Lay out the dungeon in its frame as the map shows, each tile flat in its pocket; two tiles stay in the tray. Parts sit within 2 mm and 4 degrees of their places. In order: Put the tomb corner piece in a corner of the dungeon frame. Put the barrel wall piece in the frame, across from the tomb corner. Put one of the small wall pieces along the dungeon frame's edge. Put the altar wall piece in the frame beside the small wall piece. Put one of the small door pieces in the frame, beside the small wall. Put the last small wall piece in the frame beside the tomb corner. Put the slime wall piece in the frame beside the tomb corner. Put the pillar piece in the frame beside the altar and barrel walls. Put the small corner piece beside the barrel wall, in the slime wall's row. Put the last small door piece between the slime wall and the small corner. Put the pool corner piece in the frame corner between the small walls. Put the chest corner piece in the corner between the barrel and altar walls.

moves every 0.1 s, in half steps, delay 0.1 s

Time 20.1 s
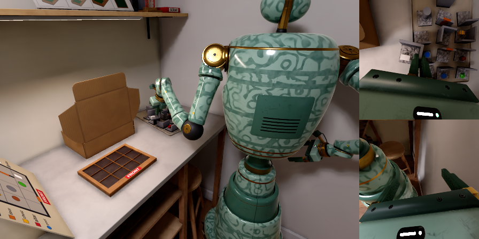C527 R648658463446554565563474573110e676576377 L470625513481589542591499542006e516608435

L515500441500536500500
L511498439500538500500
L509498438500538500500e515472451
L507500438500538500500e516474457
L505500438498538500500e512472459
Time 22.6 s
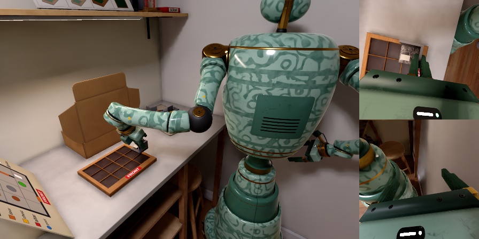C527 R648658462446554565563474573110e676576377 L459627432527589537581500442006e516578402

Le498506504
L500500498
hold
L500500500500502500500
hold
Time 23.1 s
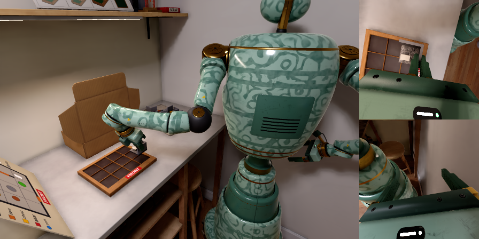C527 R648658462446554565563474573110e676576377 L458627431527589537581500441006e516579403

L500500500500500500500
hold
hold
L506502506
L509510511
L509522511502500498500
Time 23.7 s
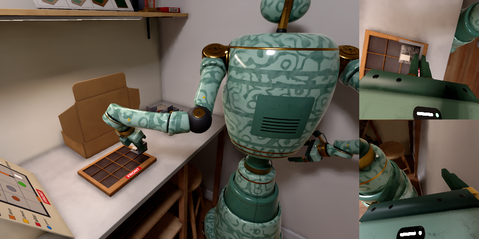C527 R648658462446554565563474573110e676576377 L459628431527589537581500441006e516579403

L506532506
L502538502
L500540500
L500534500
L500526500
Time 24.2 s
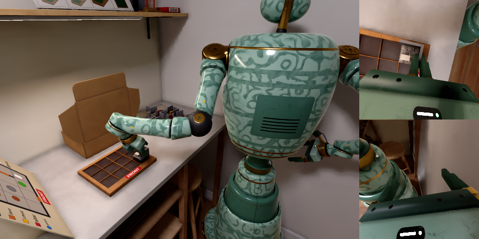C527 R648658462446554565563474573110e676576377 L460637432528588538581500441006e517585406

L500518500e501518514
L500510500
hold
hold
hold
L500500500500502500511
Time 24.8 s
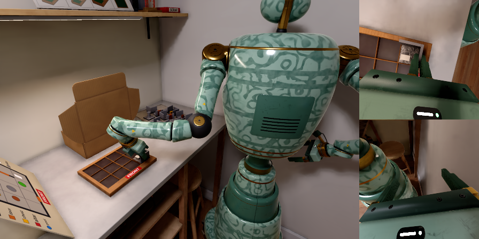C527 R648658462446554565563474573110e676576377 L460640433527589538581500441006e518588409

hold
hold
hold
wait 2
R500496500 L500496500e499482488
R500484500e516484501 L500484500e496446468
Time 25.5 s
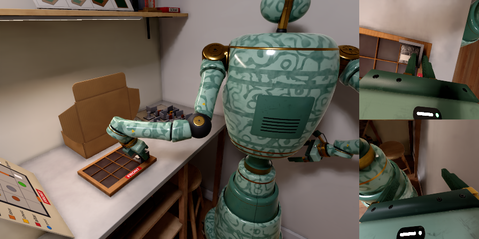C527 R648658462446554565563474573110e676576377 L460640433527589537580500441017e517588409

R500466500e526468501 L502468500e492414456
R502452500e528456500 L502454498e488400455
R500446500e524452497 L500446498e486400461
R500454500e518458499 L500452500e487416473
R500458500e512460501 L500456500e489428481
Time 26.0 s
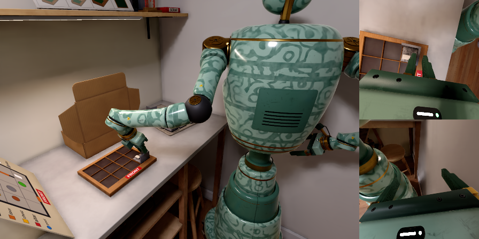C527 R648647463446554565563474573110e682565377 L460629432528589537580500440017e514564398

R500456500e512460501 L500456500e489426481
R500456500e512460501 L500456500e489428483
R500464500e510464501 L500462500e493444490
R500478500e504476504 L500476500500498500500e498470498
Re502488502
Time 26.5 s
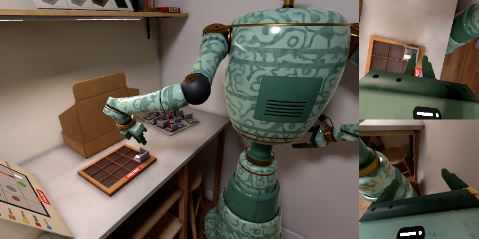C527 R648638463446554565563474573110e684557377 L460620432527589537580500440017e512550395

hold
hold
L500496500
hold
L500498504
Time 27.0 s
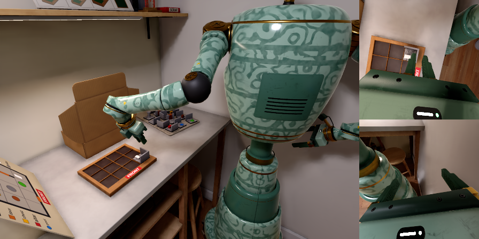C527 R648637463446554565563474573110e684555377 L460619433527589537581500441017e512549395

R500500500 L501500512500502500500e502510504
L504502530500504502500e503526510
L509504555498506502500e507542518
L514506579498506502500e504556528
L515508597498508502500e504568540
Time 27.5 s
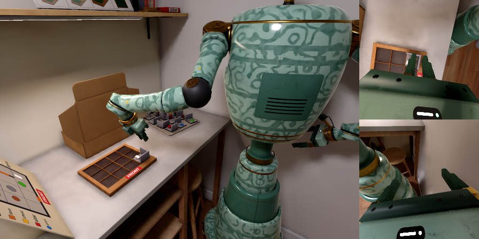C527 R648637462446554565563474573110e684555377 L462620441528589536579500439017e513553397

L518508605498508504500e497566546
L520508607498508504500e490550541
L522508605498508502500e480534537
L526508604498508502500e476528537
L530508600498508502500e476528539
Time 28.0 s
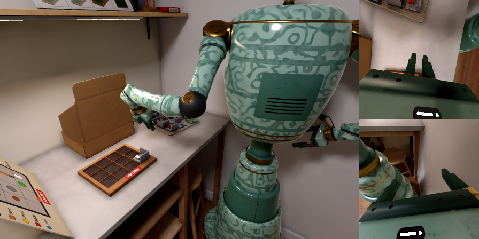C527 R648637462446554565563474573110e684555377 L468622471528591531574501433017e510569409

L533508598498508502500
L535508596498508504500
L539508594498508504500
L543508589500506502500
L547508585500506502500
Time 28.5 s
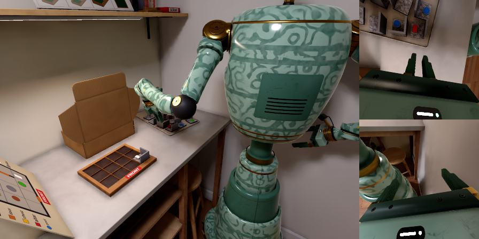C527 R648637463446554565563474573110e684555377 L477625496527592527569501428017e503575420

L553508583498508502500
L556506581498508502500
L558508577498508502500e489526557
L562508576498508502500e497528560
L566508574500508502500e499526560
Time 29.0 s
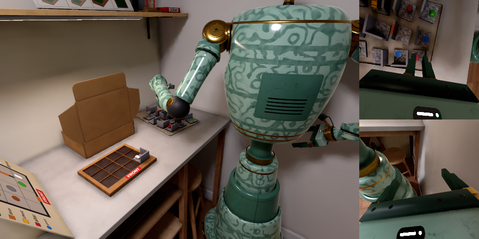C527 R648637463446554565563474573110e684555377 L491627515527593524564500423017e499580432

L568508572500508502500e501524562
L570512568498508502500e506524564
L569514564498508502500e512522565
L565516560498508500500e517522561
L555514549498508500500e517518551
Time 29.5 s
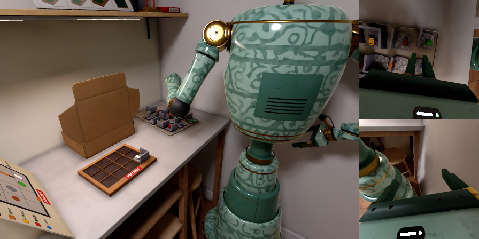C527 R648637462446554565563474573110e684555377 L509630533527594520558500419017e500586448

L540510534500506500500
L525506519500504502500
L512502509
L504500504
hold
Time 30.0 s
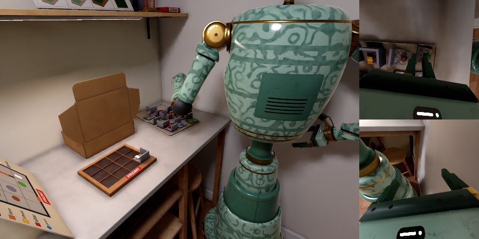C527 R648637462446554565563474573110e684555377 L516633540527595518555500417017e503589458

hold
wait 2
L492498506
L481498515500500498500
L464498530
L452500541502502498500
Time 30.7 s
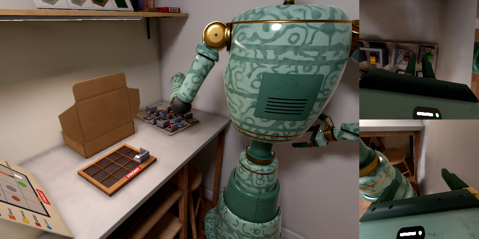C527 R648637462446554565563474573110e684555377 L513633543528594518555499417017e501588461

L445500545502502498500e485492545
L450500541
L464500530
L479500517502500500500
L492498508
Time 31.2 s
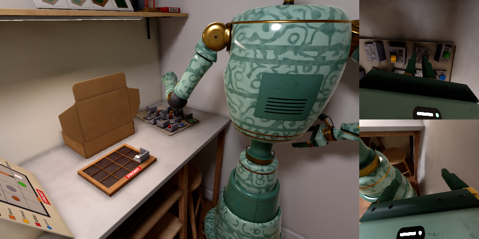C527 R648637463446554565563474573110e684555377 L502633552529594518554499416017e498586470

hold
hold
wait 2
L502506504500498500500
L504514508
L503526510502498500500
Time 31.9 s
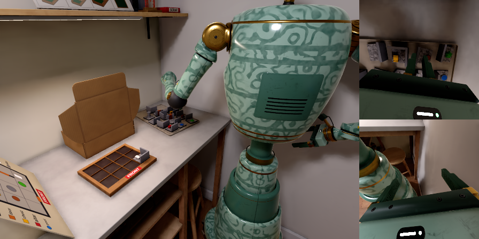C527 R648637462446554565563474573110e684555377 L502633552529594519555500416017e498586471

L504534508
L502534504
L502530500
L500520500
L500510500
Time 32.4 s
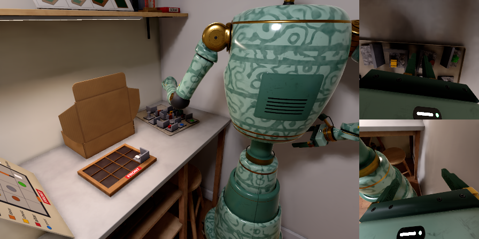C527 R648637463446554565563474573110e684555377 L502641554529593520555501417017e501588472

L500504500
hold
hold
L500498500500500500483
hold
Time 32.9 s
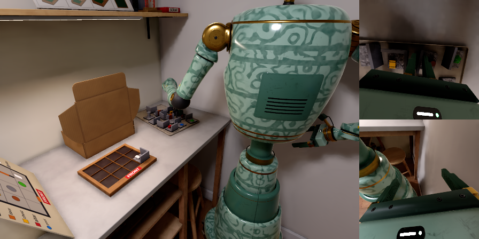C527 R648637463446554565563474573110e684555377 L502643554529593520556501417017e502588472

hold
hold
hold
hold
L500490500e504502498
L500476500
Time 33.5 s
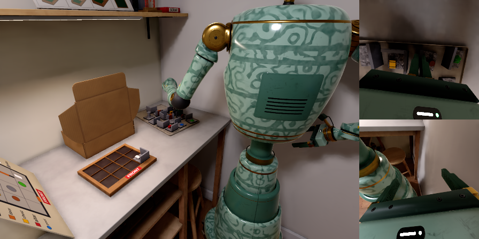C527 R648637463446554565563474573110e684555377 L502642554529594520556501417006e502588472

L500456500
L498440498500498500500
L493436488500492500500
L485444475500486498500
L469460450500478498500e487494447
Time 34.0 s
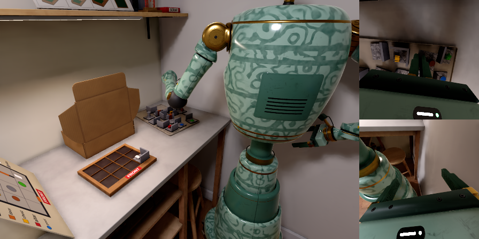C527 R648637463446554565563474573110e684555377 L501629553528594522559501419006e498586470

L456478429500470498500e496498424
L447492411498466500500e505498408
L443498405498464500500e511494404
L441500401498464500500e519492405
L441502401498464500500e525490409
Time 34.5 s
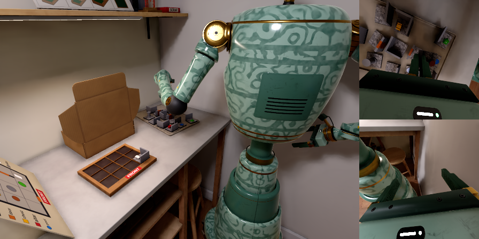C527 R648637462446554565563474573110e684555377 L487625530521593530581501442006e499584445

L440500398500464500500e531488414
L439500400500464500500e534484424
L440500398498464500500e536482430
L439500400498464500500e536482438
L439500400498466502500e533484444
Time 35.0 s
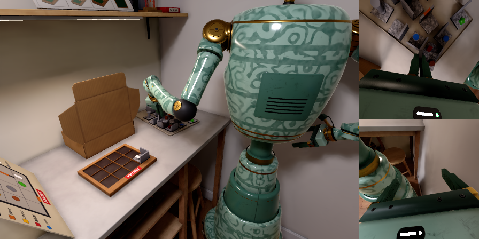C527 R648637462446554565563474573110e684555377 L473625506512593534595500468006e506581428

L441498401500466502500e533482450
L441498401500464500500e530482458
L440500398498464500500e526482463
L439500400498464500500e520484469
L441500401500464500500e516484473
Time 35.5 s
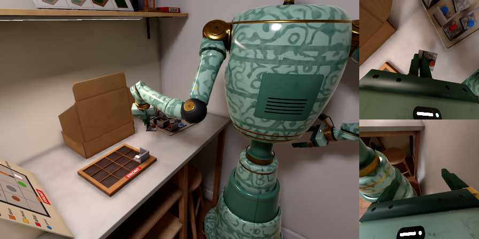C527 R648637462446554565563474573110e684555377 L455624477499593535600500503006e514576414

L440498398500464500500e511484477
L440498398498464500500e505484480
L440498398498464500500e499484484
L442498399498464502500e495484488
L440498398498464502500e491484489
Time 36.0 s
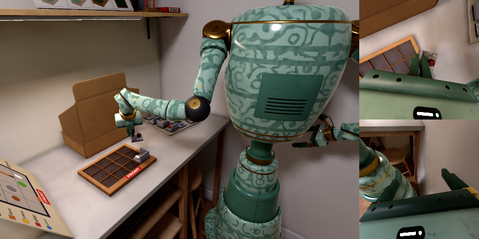C527 R648637462446554565563474573110e684556377 L441624452489594534595499532006e515572410

L440498398498464500500e482484493
L440500398500464500500
L440500398500464502500
L442504399498464502500
L443506401498464500500
